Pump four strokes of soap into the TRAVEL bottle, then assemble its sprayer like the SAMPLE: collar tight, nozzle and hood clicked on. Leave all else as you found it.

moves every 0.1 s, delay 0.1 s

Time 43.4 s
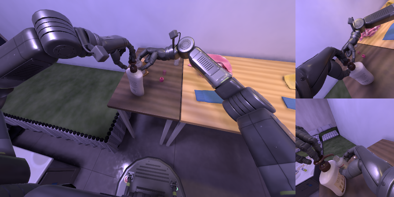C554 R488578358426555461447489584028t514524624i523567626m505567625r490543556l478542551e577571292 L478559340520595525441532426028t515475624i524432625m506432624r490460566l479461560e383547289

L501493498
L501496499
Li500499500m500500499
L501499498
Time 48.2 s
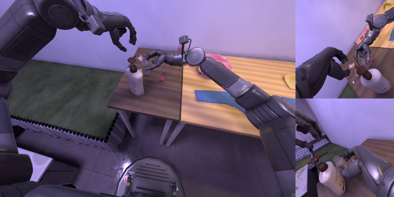C554 R498577355413547486478488597029t515524624i523567626m507568625r490543556l478542551e600572280 L479550357516593532430534437028t515475624i524432625m506432625r490460566l479461560e392545297

R524515485497516507500 L511522544492506508500
R524518485498515507500e518527472 L512525539488504508500
R523519486497515506500e508548467 L512525535486503507500
R519518486497516506500e499553466 L512527531486503507500
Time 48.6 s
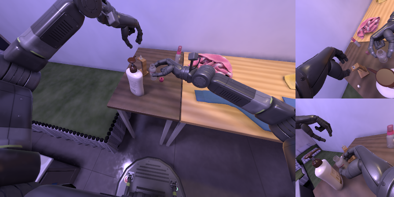C554 R509585349408537509506491599029t515524624i523567626m507568625r490543556l478542551e609582267 L484561377506599514421513440028t515475624i524432625m506432625r490460566l479461560e409544307

R515517485498517506500e492552466 L511529528487502507500
R508516484498517507500e484552467 L506528518492501505500
R503514483498517507500 L502525507497500502500
R500515485498514505500 L499516501
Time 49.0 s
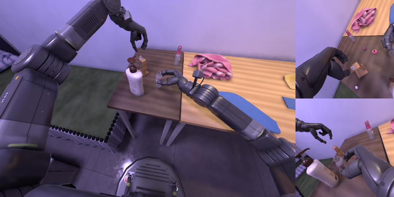C555 R513591344409530528529496596029t515524624i523567626m507568625r490543556l478542551e602604252 L487572385499600500419499441028t515475624i524432625m506432625r490460566l479461560e422546312

R499519489498509503500
R499519495499505502500 L499500499500500500500
R499516498
R500510499t505530490m499487495
